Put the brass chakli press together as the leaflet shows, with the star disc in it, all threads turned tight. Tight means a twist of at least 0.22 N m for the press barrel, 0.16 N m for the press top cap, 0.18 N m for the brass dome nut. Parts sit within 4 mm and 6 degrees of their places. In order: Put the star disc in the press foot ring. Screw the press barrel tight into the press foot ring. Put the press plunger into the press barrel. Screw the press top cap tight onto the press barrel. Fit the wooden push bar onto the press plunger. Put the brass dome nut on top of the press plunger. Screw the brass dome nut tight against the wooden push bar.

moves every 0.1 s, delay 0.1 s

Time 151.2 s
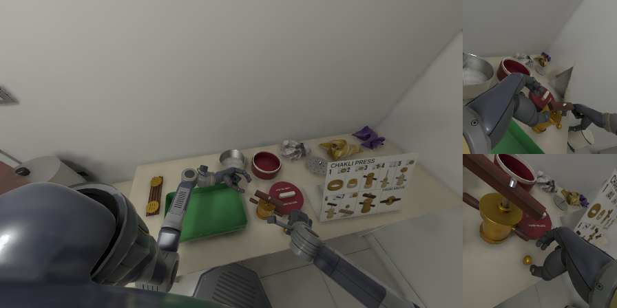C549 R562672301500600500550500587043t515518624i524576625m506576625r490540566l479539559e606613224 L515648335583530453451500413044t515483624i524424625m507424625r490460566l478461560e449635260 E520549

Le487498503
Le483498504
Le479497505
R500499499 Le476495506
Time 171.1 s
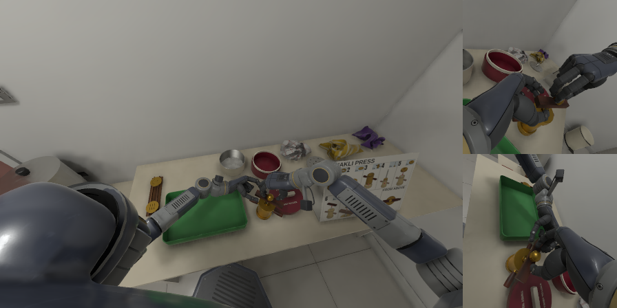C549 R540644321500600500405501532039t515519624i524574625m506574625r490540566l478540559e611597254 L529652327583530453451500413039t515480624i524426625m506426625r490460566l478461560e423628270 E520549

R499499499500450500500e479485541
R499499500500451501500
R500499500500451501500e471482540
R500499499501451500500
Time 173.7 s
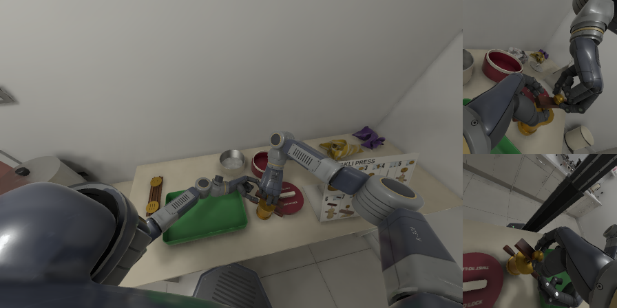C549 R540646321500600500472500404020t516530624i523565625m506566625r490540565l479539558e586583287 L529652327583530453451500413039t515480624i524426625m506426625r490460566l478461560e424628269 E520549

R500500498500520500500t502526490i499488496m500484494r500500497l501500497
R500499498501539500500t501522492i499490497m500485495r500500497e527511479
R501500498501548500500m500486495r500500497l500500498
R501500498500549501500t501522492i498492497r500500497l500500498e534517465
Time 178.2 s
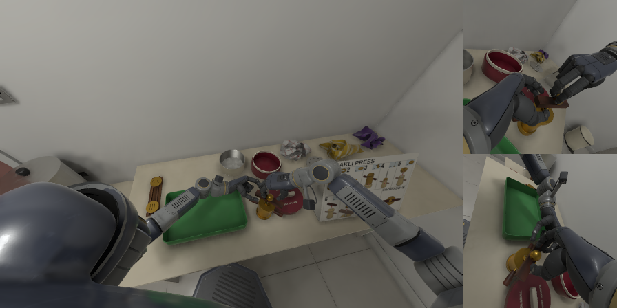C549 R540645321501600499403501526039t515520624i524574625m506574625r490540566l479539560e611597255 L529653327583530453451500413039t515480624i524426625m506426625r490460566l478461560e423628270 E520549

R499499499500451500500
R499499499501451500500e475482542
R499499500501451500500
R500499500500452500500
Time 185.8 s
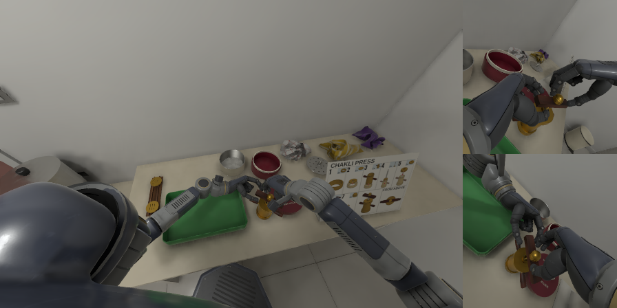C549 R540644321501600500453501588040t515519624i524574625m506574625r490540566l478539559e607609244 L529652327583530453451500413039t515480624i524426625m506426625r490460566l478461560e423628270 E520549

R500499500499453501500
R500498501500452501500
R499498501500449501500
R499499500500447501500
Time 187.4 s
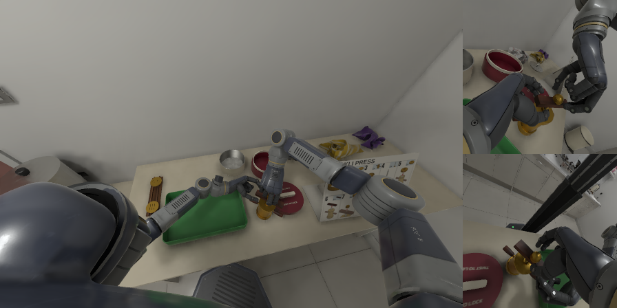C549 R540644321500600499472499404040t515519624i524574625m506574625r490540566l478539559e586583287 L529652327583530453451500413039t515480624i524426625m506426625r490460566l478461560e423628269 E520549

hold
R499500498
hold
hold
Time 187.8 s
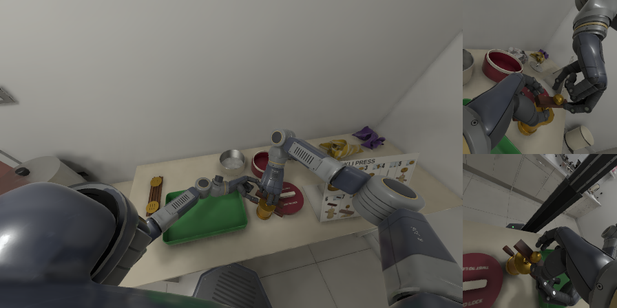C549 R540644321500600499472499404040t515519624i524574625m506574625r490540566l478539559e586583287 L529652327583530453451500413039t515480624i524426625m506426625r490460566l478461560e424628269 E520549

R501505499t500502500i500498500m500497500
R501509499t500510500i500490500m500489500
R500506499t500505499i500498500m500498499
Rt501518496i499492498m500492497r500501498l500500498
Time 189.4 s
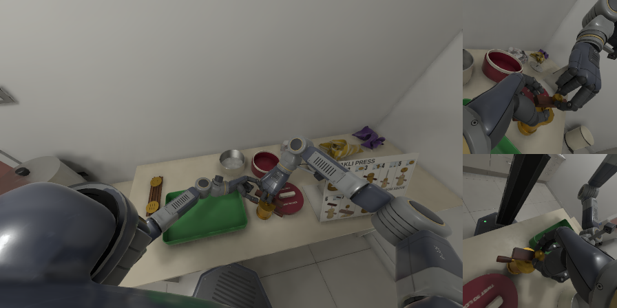C549 R540647321500600500418500443018t516532623i524563624m505566624r490540560l479540554e599591275 L529653327583530453451500413039t515480624i524426625m506426625r490460566l478461560e423628269 E520549

R500500499501549500500t502525490i498490497r500501498l500501498
R500500499501549500500m500484494r500501498e519514459
R501500499500549500500m500484494l500501499
R501500499500549500500r500501499
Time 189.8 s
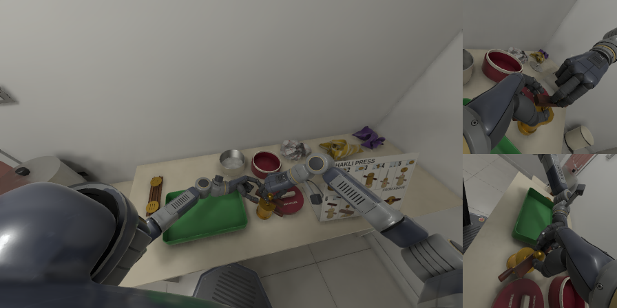C549 R540647321500600500401500513018t515532623i523563624m506567624r490541557l478541552e609598257 L529652327583530453451500413039t515480624i524426625m506426625r490460566l478461560e423628270 E520549

R500500499500547500500t501523491r499501499
R500501499500545500500i499491497m499485494
R500501499500546500500t501522492
R500500500500549500500
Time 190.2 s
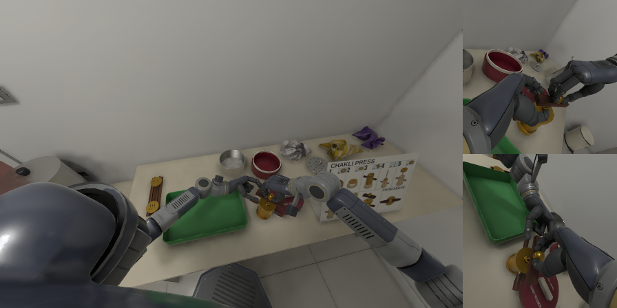C549 R540647321500600500433500575018t515532623i523563624m506567625r490543556l478542551e610604245 L529652327583530453451500413039t515480624i524426625m506426625r490460566l478461560e424628270 E520549

R501500500500550499500
R501500500500550499500
R501500500500550499500e461522518
R501500500500549499500
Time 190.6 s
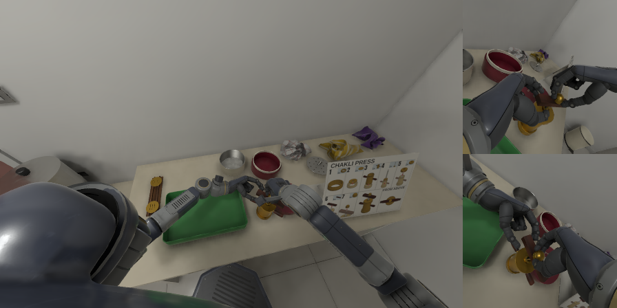C549 R540647321499600500501500600018t515531623i524563624m506567625r489543556l478542551e596618243 L529652327583530453451500413039t515480624i524426625m506426625r490460566l478461560e424628270 E520549

R501500500500549499500t502521492i498492498e463507531
R501500499500548499500t501519494i498494499m500487495
R501500498500533499500t501513496i499497499m500489496
R501500498500513500500t501514496i499496499
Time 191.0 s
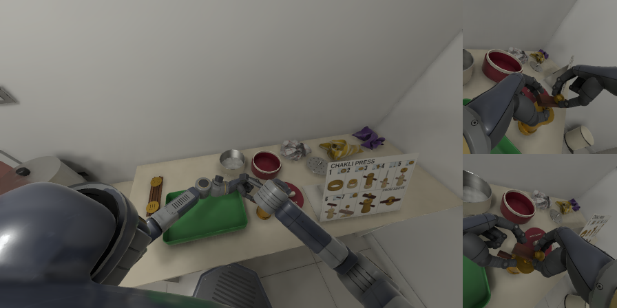C549 R540647321500600500568500573018t515531623i523563624m506566625r489543556l478542551e580623255 L529653327583530453451500413039t515480624i524426625m506426625r490460566l478461560e424628270 E520549

Rt501517494i499495498
Rt501520493i499493498m500487495
R501500498t501523491i499491497m500486494
Rt501524491m499485494
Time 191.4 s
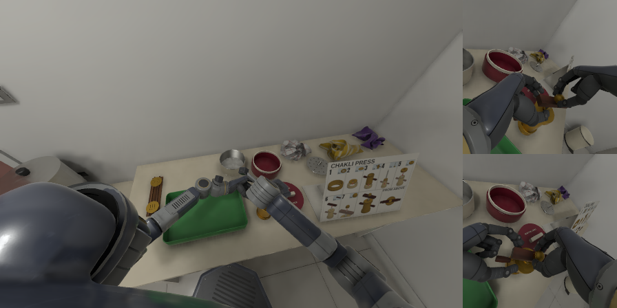C549 R540647321500600500576500565019t515531623i523563624m506566625r489543556l478542551e577623257 L529653327583530453451500413039t515480624i524426625m506426625r490460566l478461560e424628270 E520549

Rt501516494i499494498m499490496
Rt500504499i499499500m500497499
R501499498500499500500t500498500i500501500m501501500
R502495498500497500500t500498500i500503500m500503500
R502491498500489500500t500497500i500504500m500503500e511497499
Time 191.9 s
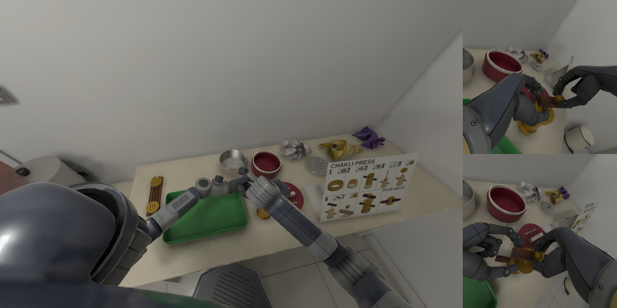C549 R540647321500600500576500565022t516529623i524564625m507568625r489543556l478542551e577623257 L529653327583529453451500413039t515480624i524426625m506426625r490460566l478461560e424628269 E520549

R501493499500470500500t499495500i500505500m500505500r500500501l500500501e524497486
R500497499500454500500t499493500i500506500r500500503l501498503e534497471
R500499498500447501500t499494501i500506501m500503501r500499503l501497504
R500500499500446501500r500498506l501497504e540486472
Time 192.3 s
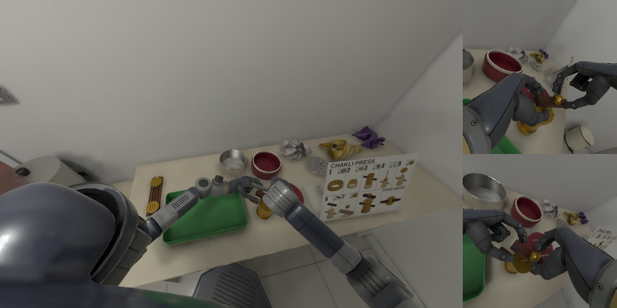C549 R540645321501600499535500594034t515523623i524571625m506573625r490542558l478540553e587621251 L529653327583530453451500413039t515480624i524426625m506426625r490460566l478461560e424628270 E520549

R500500499500446501500m500501500l500499505
R500499499500447501500t500499500r500500504
R500499500500449501500r500500502l500501503
R500500500500450501500r500500502
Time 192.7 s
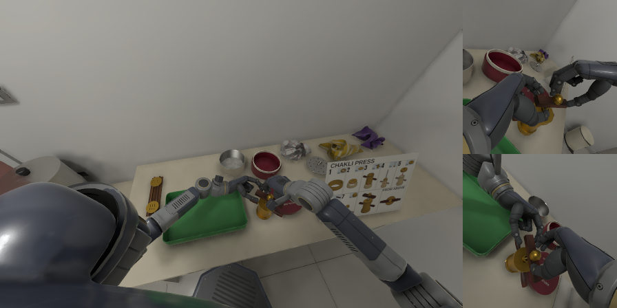C549 R540645321501600499456501590039t515520624i524574625m506574625r490541564l478539558e603613243 L529653327583530453451500413039t515480624i524426625m506426625r490460566l478461560e424628270 E520549

R500499500500451501500l501500501
R500498500501451501500r500500502
R499498500500450501500
R499498500500448501500
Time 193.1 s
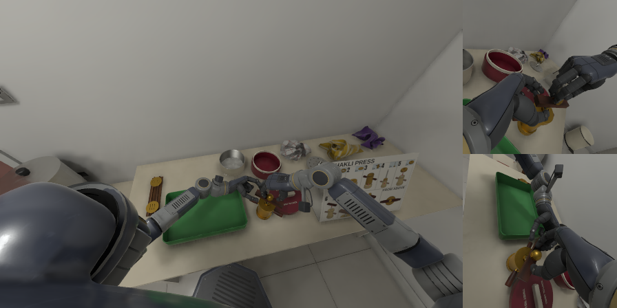C549 R541645321501600500407501537039t515520624i524574625m506574625r490540566l479539560e611600250 L529653327583530453451500413039t515480624i524426625m506426625r490460566l478461560e423628270 E520549

R499499500500446501500e482483544
R499499500500446501500
R499499500500446501500
R499499499500446500500e467479543
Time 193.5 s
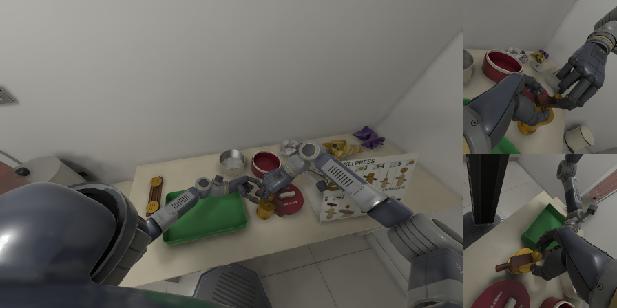C549 R540645321500600500409500458039t515520624i524574625m506574625r490541566l479539560e603593268 L529653327583530453451500413039t515480624i524426625m506426625r490460566l478461560e423628269 E520549

R500499499500446500500
R500499499500448500500e464481532
R500499499500465500500
R501500499500486500500
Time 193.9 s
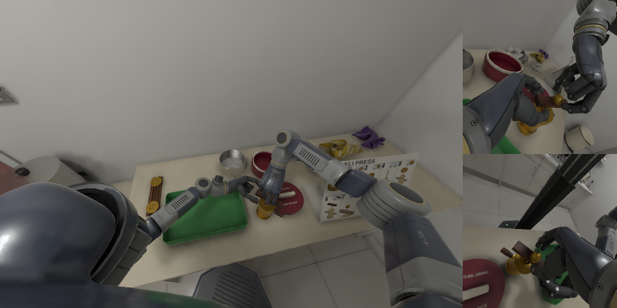C549 R540644321500600500464499407039t515520624i524574625m506574625r490541566l479539560e589585284 L529652327583530453451500413039t515480624i524426625m506426625r490460566l478461560e424628269 E520549

hold
hold
hold
hold
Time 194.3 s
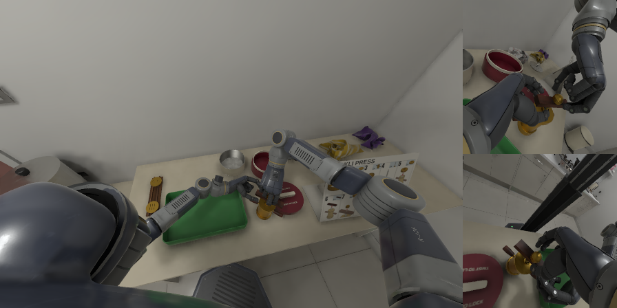C549 R540645321500600499470499405039t515520624i524574625m506574625r490541566l479539560e586584287 L529652327583530453451500413039t515480624i524426625m506426625r490460566l478461560e423628269 E520549

R499504499t500506500i500493500m500494500
R499507499t500503500i500497500m500498500
R499505499t501511498i499494499m500495499r500500498l500500499
Rt500502500i500496500m500497500r500499500l500501500
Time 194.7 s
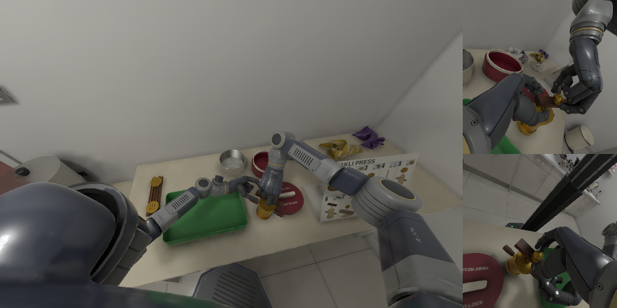C549 R540647321500600499470499405031t515523624i524569625m506570625r490541566l479539560e586584286 L529652327583530453451500413039t515480624i524426625m506426625r490460566l478461560e424628269 E520549

Rt500502500i500495500m500496500l500501500
Rt500496501i500496500m500496501r500500501l501500500
Rt500499500i500499500m500498500
Rt501513497i499494498m500495498r500501498l500500498
Rt502525492i498488496m499490495r500500497l500500497
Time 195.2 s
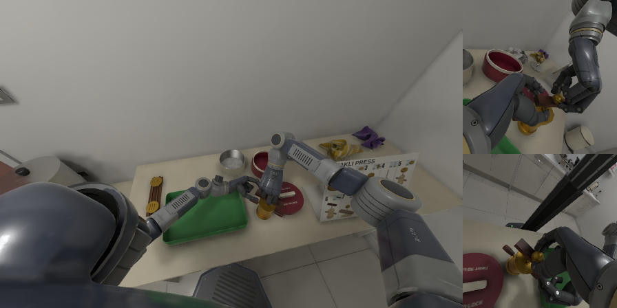C549 R540647321500600499470499405025t515525624i524565625m506566625r490540566l479539559e586585287 L529652327583530453451500413039t515480624i524426625m506426625r490460566l478461560e424628269 E520549

R500500499501504500500t503533487i498484494m499485493r500500497
R500500498501521500500t503530488r500500497l501501498
R501499498500539500500t502524492i498487496m500487495r500500497l501501498e526511480
R501500498500547500500t502522492i498489496m500488495r500500497l501501498
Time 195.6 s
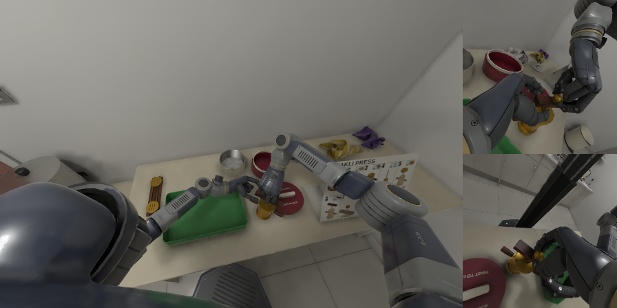C549 R540647321500600500450500413018t515530623i524562624m506565624r490540562l479540556e589586284 L529652327583529453451500413039t515480624i524426625m506426625r490460566l478461560e424628269 E520549

R501500498500549500500t502521493i498490497r500500497l500500498e532516466
R501500498500549500500m499489496l500500498
R501500499500549500500r500501497l500500498
R500500499500549500500t503519494i498491497l500501498e523516458
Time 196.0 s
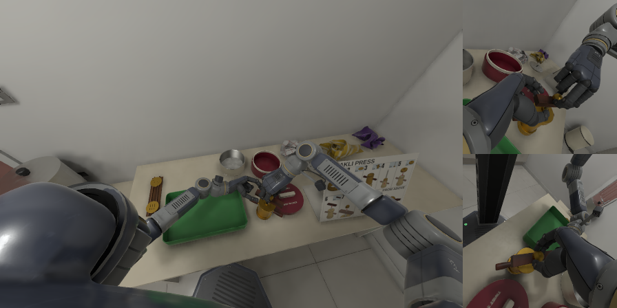C549 R540647321500600500405500470019t515530623i524562625m506565625r490540559l479540553e602593270 L529653327583530453451500413039t515480624i524426625m506426625r490460566l478461560e424628269 E520549

R500500499501549500500t502517494m500490496r500501498l500501498
R501500499501548500500t502516495i498492497r500501499
R501500499500547500500t502515496i499492498m500491497r500501499
R500500498500546500500t502516495m500490496r500501499
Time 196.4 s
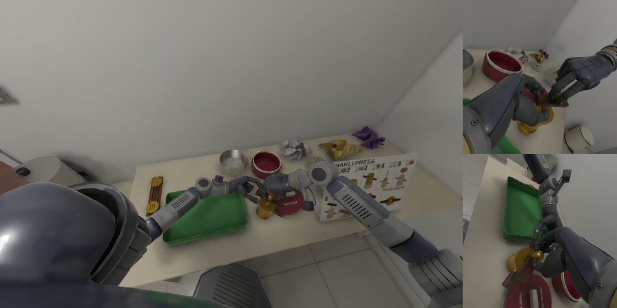C549 R540647321500600500409500541019t515530623i524563625m506565625r490541557l478541551e610600252 L529653327583530453451500413039t515480624i524426625m506426625r490460566l478461560e424628270 E520549

R499501498500545500500i498491497r499501499
R500501499500546500500
R501500499499548499500
R501500499500549499500t502518494i499490497r500501500e468530502
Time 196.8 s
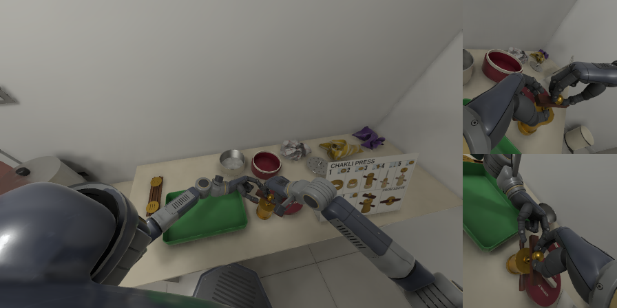C549 R540647321499600500456500590019t515530623i523563625m506565625r490542556l478541551e607609243 L529653327583530453451500413039t515480624i524426625m506426625r490460566l478461560e424628270 E520549

R500500500500550499500t502519494m500489496
R501500500500550499500i498490497e461522519
R501500500500550499500
R501500499500549499500t502518494e463507531
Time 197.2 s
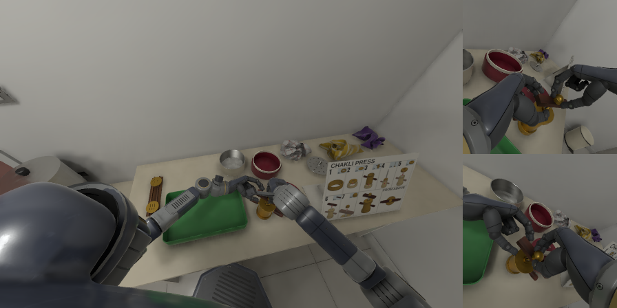C549 R540647321500600500529500596019t515530624i524562625m507565625r490543556l478541551e592620246 L529652327583530453451500413039t515480624i524426625m506426625r490460566l478461560e424628270 E520549

R500500499500548499500t501514496i499493498m499492497r500500499
R500499499500535499500t501511497i499494498m499493497
R500499498500515500500
hold
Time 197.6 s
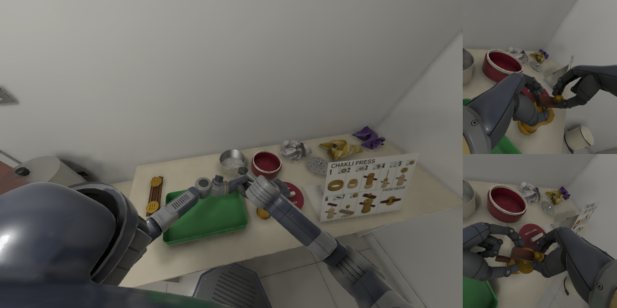C549 R540647321500600500577500564020t515529624i524563625m506565625r490543556l478541551e577622258 L529652327583529453451500413039t515480624i524426625m506426625r490460566l478461560e424628269 E520549

Rt501512496
Rt502517495i499492498m500491497
Rt502519494i498491497m500490496
R501500499t501515496i499493498m500492497
R501501498t500504499i499498499m500498499
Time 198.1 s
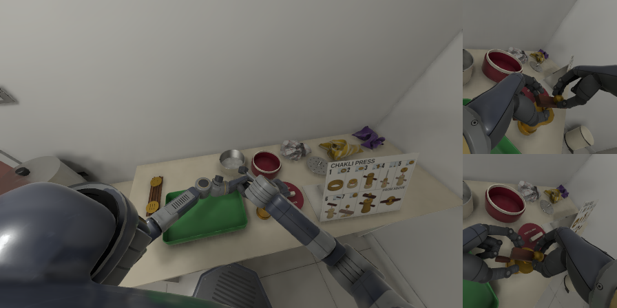C549 R540647321500600500577500563019t515529624i524562625m506565625r490543556l478541551e577622258 L529652327583530453451500413039t515480624i524426625m506426625r490460566l478461560e424628270 E520549

R501500498t500499500i500501500m500501500
R501495498500498500500t500497500i500502500m500502500
R502491498500491500500t500496500i500503500m500503500
R502493499500474500500t500496500i500505500m500504500r500500501e521497487
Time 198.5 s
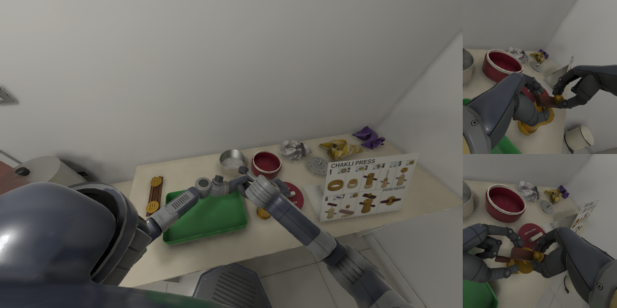C549 R540646321500600500577500564024t516527624i524565625m506567625r490543556l478541551e577622258 L529652327583530453451500413039t515480624i524426625m506426625r490460566l478461560e424628270 E520549

R501498499500459500500t500494500i500508500m500506500r500499502l501498503e532497475
R500499499500453500500r500498506l500498505
R500499499500452501500m500503500r500499504l500499504e536491472
R500499499500451501500l500500502
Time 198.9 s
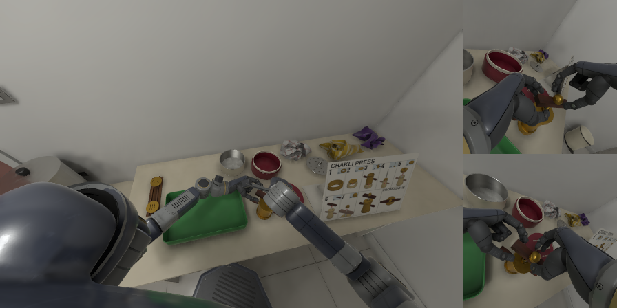C549 R540645321501600499533500594036t515521624i524572625m506573625r490541559l478540554e588621249 L529653327583530453451500413039t515480624i524426625m506426625r490460566l478461560e424628270 E520549

R500500499500451501500r500498503l501500502
R500500499500451501500r500498504e536470495
R500499499501451501500
R501499500500452501500r500500502l500500502
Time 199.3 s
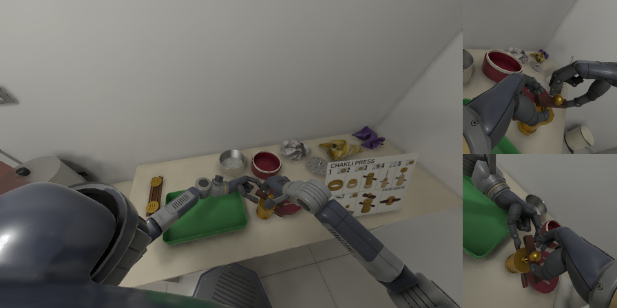C549 R540645321501600499461501592038t515520624i524573625m506574625r490539563l479539557e604612243 L529653327583530453451500413039t515480624i524426625m506426625r490460566l478461560e424628270 E520549

R501499500500452501500r500501501
R500498501500451501500r500501501l500500502
R499498501500451501500
R498499500500451501500
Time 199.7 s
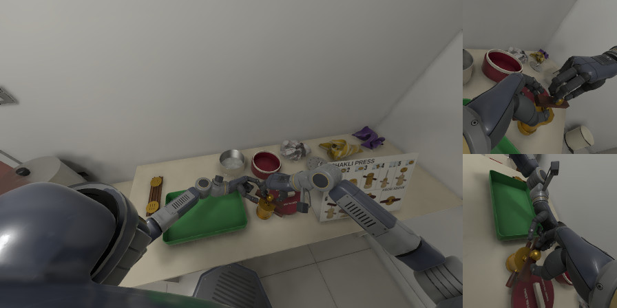C549 R541645321501600500409501542038t515520624i524573625m506574625r490540565l478539559e611599251 L529653327583530453451500413039t515480624i524426625m506426625r490460566l478461560e423628270 E520549

R499499499500451501500
R499499499500451500500
R499499500500451500500e474481543
R499499500500451500500
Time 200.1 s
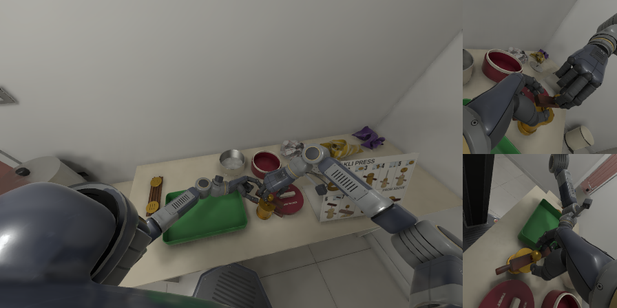C549 R540645321500600500405500470038t515520624i524573625m506574625r490540566l478539559e603594267 L529653327583530453451500413039t515480624i524426625m506426625r490460566l478461560e423628269 E520549

R500499499501451500500e468481537
R500500499500451500500
R500499499500456500500
R500499499500474500500
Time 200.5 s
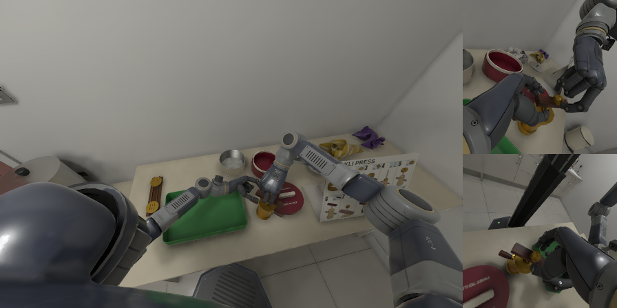C549 R540645321500600500450500413038t515520624i524573625m506574625r490540566l478539559e590586283 L529652327583530453451500413039t515480624i524426625m506426625r490460566l478461560e423628269 E520549

hold
hold
hold
hold
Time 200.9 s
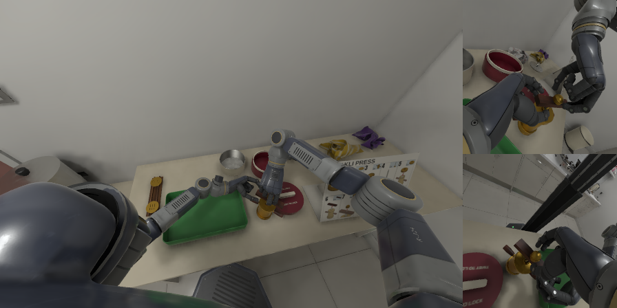C549 R540645321500600499471500404038t515520624i524573625m506574625r490540566l478539559e586584287 L529652327583530453451500413039t515480624i524426625m506426625r490460566l478461560e424628269 E520549

R499504498t500504500i500496500m500496500 Lt500496500i500505500m500505500
R499508497t500508501i500492501m500492501e499500500
R500506497t500509499i499496499m500496499r500500499l500500499 Li500505500m500505500
Rt500501500i500498500m500498500r500500501l501500500 Lt500498500i500501500m500501500l501500499
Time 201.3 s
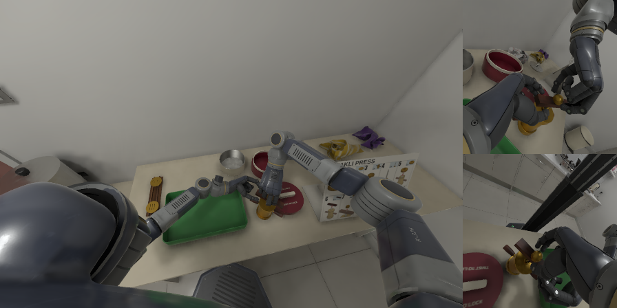C549 R540647321500600499471500404031t515523624i524570626m506570625r490540566l478539559e586584286 L529653327583530453451500413033t515477624i524429625m506430625r490460566l478461560e424628269 E520549

Rt499500500i500496500m500496500r500500501 Lt501487498i499506499m500506498r500500498l501499498
Rt501513497i499492499m500493498r500500499l500500499 Lt500499500i500501500m500502500r499500500l500500499
Rt503529490i498485495m500486494r500500497l500500497 Lt501491498i499506499m500506499r500500499l500500499
Rt504535484i498484493m499484492 Lt499505501i500498501m500498501r500500501l500500501
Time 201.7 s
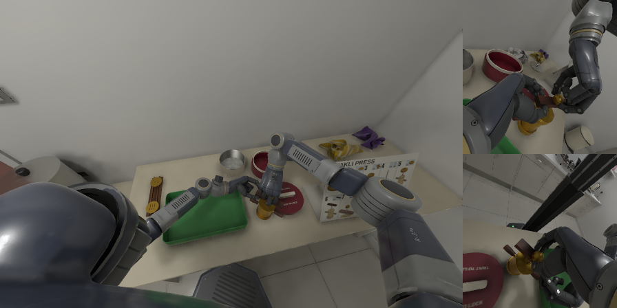C549 R540647321500600500471500404022t515527624i524564625m506566625r490540566l479539559e586584286 L529653327583530453451500413022t516471623i523433625m506434624r490460565l479461559e424628269 E520549

R500499499t503530488i498487495m499485494r500500497l501500497
R500499499500503500500t501522492i498490497m500487495r500500497 Lt499505502m500496501
R500499499501522500500t500520493m501488495r500500497l501501498 Lt500502501m500498500
R500499498501543500500t500518494i499492498m501489496r500500497l500500498 Lt500499500
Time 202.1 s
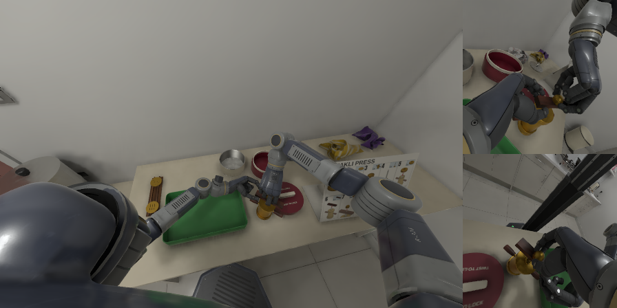C549 R540647321500600499469500405018t516531623i523562624m505565625r490540562l479540555e586585286 L529653327583530453451500413029t515475625i523432626m506432625r490460566l479461560e424628269 E520549

R501500498500552500500t500516495i499493498l500500498e535517468 Lm500501500
R501500498500553500500t501515496i499495499m500490497r500501497l500500498
R501500498500553500500t501516495m499490496l500501498e532519457
R500500499500554500500t502517495i499494498
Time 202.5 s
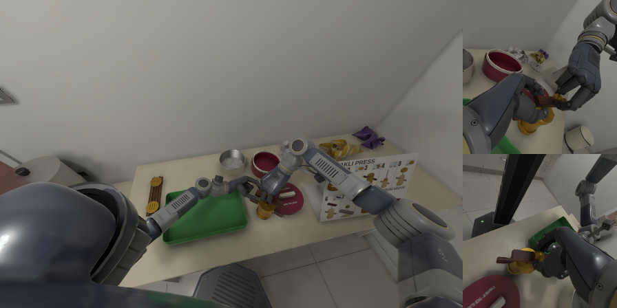C549 R540647321501600500415500448019t514530624i524562625m507566625r490540559l479540553e599592273 L529653327583530453451500413028t515475625i523432626m506432626r490460566l479461560e423628269 E520549

R500500499500554500500m499489496r499501499l500501499e523517454
R501500499501553500500
R501500499501551500500
R500500499500548500500t502515495i499494498r500501499l500501499
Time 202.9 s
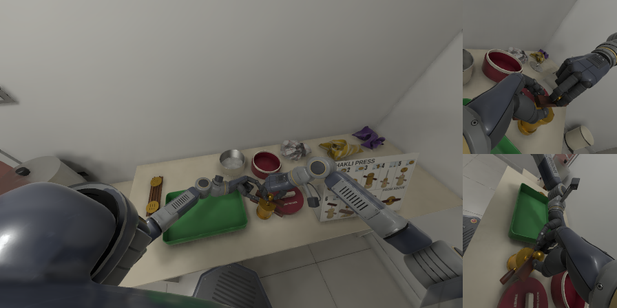C549 R540647321500600500403500526019t515530624i524562625m506566625r490541557l478541551e610599254 L529652327583530453451500413028t515475625i523432626m506432626r490460566l479461560e424628270 E520549

R499500498499547500500
R500500499500547499500i499495498m500490496r500502499
R500500499500548499500t501515495i499494498m500489496
R500500500500551500500t501517494i498493498
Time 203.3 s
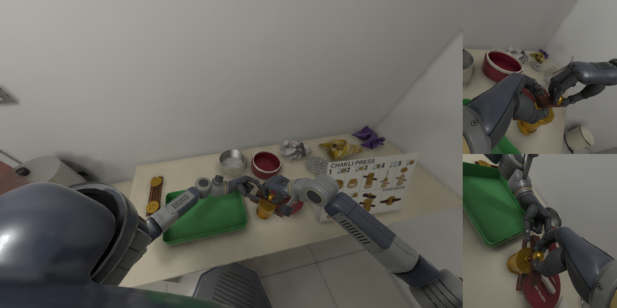C549 R540647320500600500444500583019t515530624i524562624m506566625r490542556l478542551e608607243 L529652327583530453451500413028t515475625i523432626m506432626r490460566l479461560e424628270 E520549

R501499500500554500500t501519494i498492498m500488495
R501499500500554499500e458524519
R501500500500554499500
R501500500500554499500t502518494i499493498e460506535
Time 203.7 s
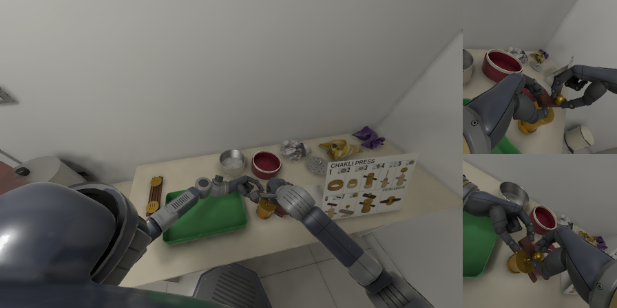C549 R540647321499600500519501598018t515530624i524562625m506566625r490543556l478542550e592621245 L529652327583530453451500413028t515475625i523432626m506432626r490460566l479461560e424628270 E520549

R500499498500544499500t503515495i499496498m500489496
R499499498500523499500t503516495i499495498
Rt503513496i499496499m499490496
Rt503516495i499495499m499489496 Lm500501499
